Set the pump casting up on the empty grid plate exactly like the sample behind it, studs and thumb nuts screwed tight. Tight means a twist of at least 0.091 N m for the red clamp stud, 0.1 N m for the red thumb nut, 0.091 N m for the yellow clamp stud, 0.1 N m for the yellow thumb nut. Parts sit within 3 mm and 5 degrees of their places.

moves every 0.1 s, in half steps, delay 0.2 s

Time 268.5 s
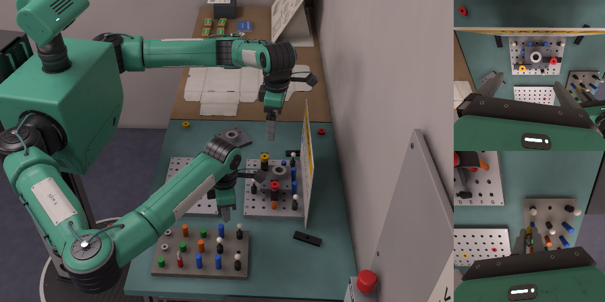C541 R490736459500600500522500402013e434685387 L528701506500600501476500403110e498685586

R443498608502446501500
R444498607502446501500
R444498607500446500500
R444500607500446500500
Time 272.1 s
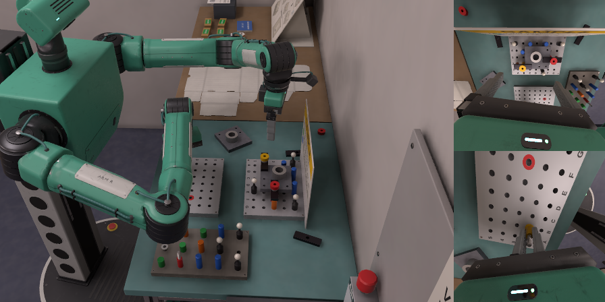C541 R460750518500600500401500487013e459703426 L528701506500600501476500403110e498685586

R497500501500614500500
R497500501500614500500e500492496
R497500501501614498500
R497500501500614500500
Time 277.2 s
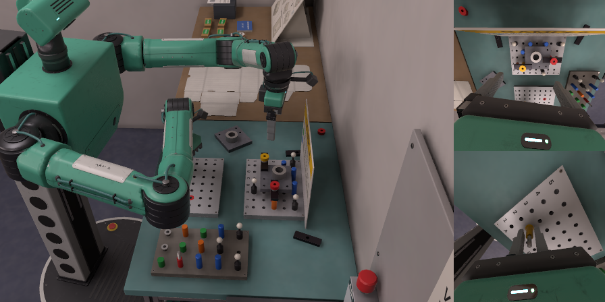C541 R460750518499600500587501450022e461689426 L528701506500600500476500403110e498685586

R498498499500548500500
R497498501500594500500
R497498501500612500500
R497498501500616500500
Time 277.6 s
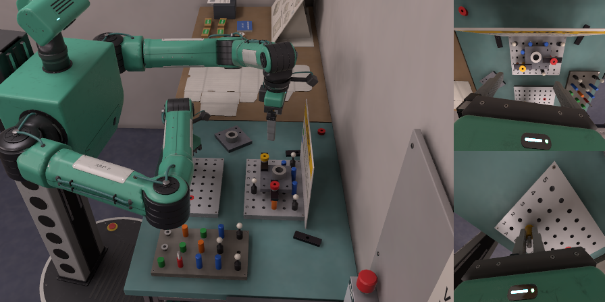C541 R460750518499600500564500423013e461690426 L528701506500600500476500403110e498685586

R497498501500616500500
R497498501500616500500
R497498501500616500500
R496498502500616500500
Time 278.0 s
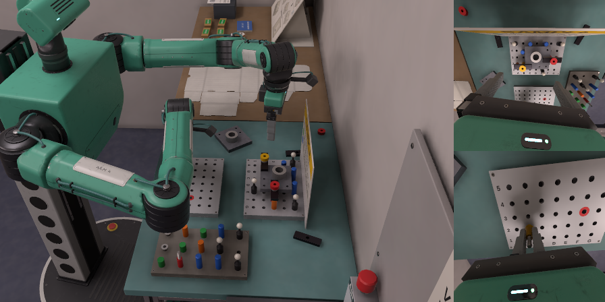C541 R460750518499600500480500402013e461692425 L528701506500600500476500403110e498685586

R496498502500616500500
R496498502500616500500
R498498503500616500500
R498498503500616500500
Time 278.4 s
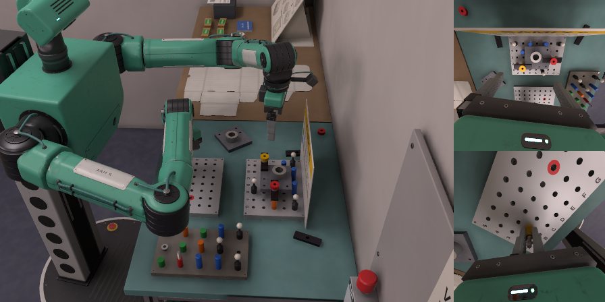C541 R460750518500600500411500454013e460695425 L528701506500600501476500403110e498685586

R498498503500616500500
R498498503500616500500
R499498502500616500500
R499498502500616500500e498510499
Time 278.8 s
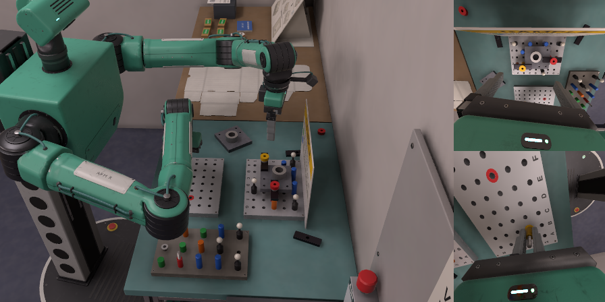C541 R460750518500600500409500541013e460699425 L528701506500600501476500403110e498685586

R499498502500616500500
R499498502500616500500
R499498502500616500500
R499498502500616500500
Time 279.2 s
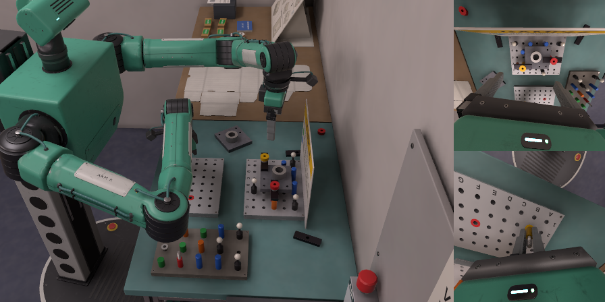C541 R460751518500600500475500597013e460701426 L528701506500600500476500403110e498685586

R499498502500618500500
R499498502500618500500
R500498500500616500500
R500498500500608500500
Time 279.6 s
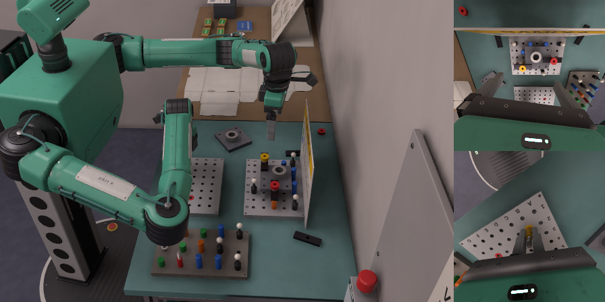C541 R460751518500600500560500580013e459706427 L528701506500600500476500403110e498685586

R500498500500576500500
R500498500500538500500
R500498500500514500500
hold
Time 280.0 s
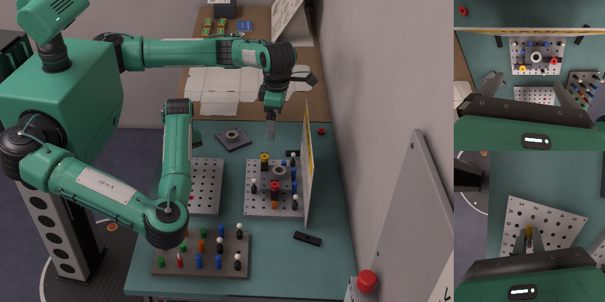C541 R460751518500600500594500533013e458709427 L528701506500600500476500403110e498685586

hold
R500498500500450500510
R500498500500400500509
R497498501500384500500
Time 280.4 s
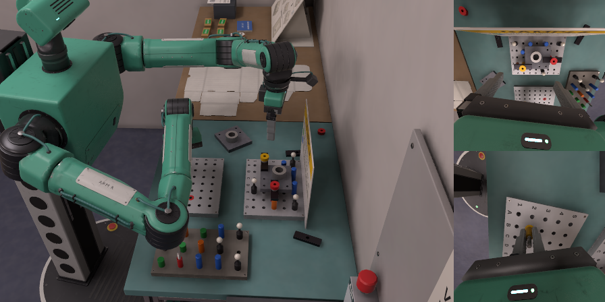C541 R460751518500600500589500546023e459709427 L528701506500600500476500403110e498685586

R496498500500382500500
R497498501500382500500
R497498501500384500500
R498498499500384500500
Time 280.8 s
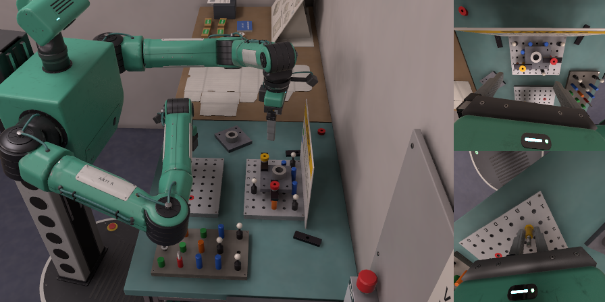C541 R460751518500600500519500598022e459704427 L528701506500600500476500403110e498685586

R498500499502384501500
R498498499502384501500
R498498499500384500500
R497498501500384500500
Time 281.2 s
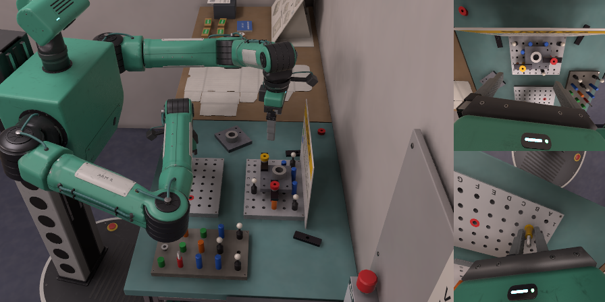C541 R460751518499600500436500576022e460700426 L528701506500600500476500403110e498685586

R497498501500384500500
R497498501501384498500
R497498501500384500500
R498498499500384500500
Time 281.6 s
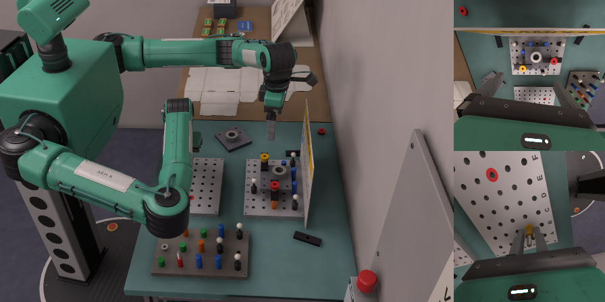C541 R460750518500600500400500497022e460696426 L528701506500600500476500403110e498685586

R500498500500384500500e500484496
R498498499500384500500
R497500501500384500500
R497500501500384500500
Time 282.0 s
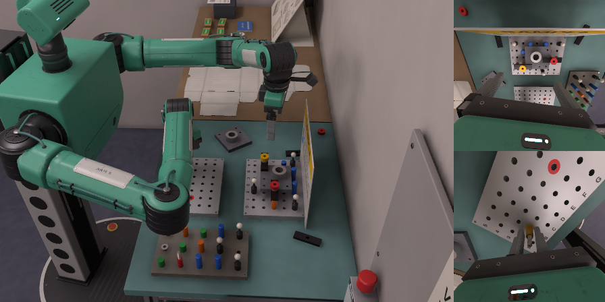C541 R460750518500600500440500420022e461693426 L528701506500600500476500403110e498685586

R498498499500384500500
R498498499500384500500
R497498501500384500500
R497498501500384500500
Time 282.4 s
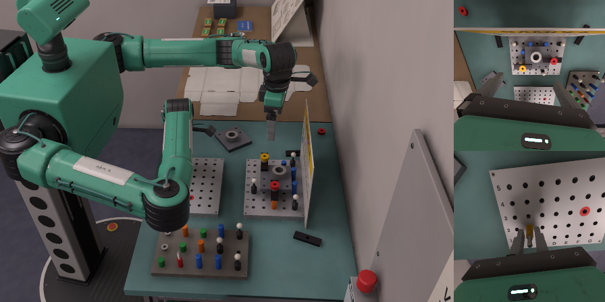C541 R460751518500600500525500403022e461691426 L528701506500600500476500403110e498685586

R498498499500390500500
R498498499500426500500
R497498501500466500500
R497500501498488499500
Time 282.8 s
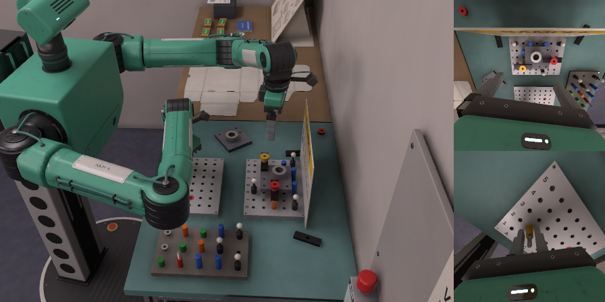C541 R460750518499600500585501447022e461689426 L528701506500600500476500403110e498685586

R500500500498502499478
R500498500500548500500
R497498501500594500500
R497498501500612500500
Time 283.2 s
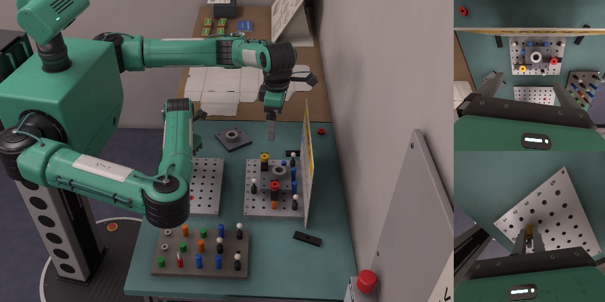C541 R460751518499600500579500438014e461689426 L528701506500600500476500403110e498685586

R497498501501616498500e498506499
R497498501500616500500
R497498501500616500500
R497498501501616498500
